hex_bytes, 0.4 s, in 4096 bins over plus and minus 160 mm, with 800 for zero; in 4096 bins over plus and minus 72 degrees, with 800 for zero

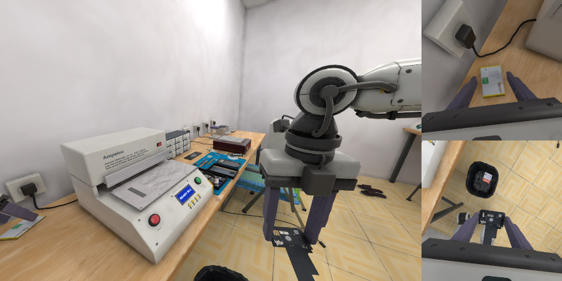R 152 255 206, 0 100 0, 100 0 -8, 70. L -684 415 390, -3 88 47, 100 -1 8, 81. Base. Head -4 18. Camera 460, 0 31 95, 100 0 0

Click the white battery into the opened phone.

8008008008008008007AF7AD7F18B58008008005E1800800800800800
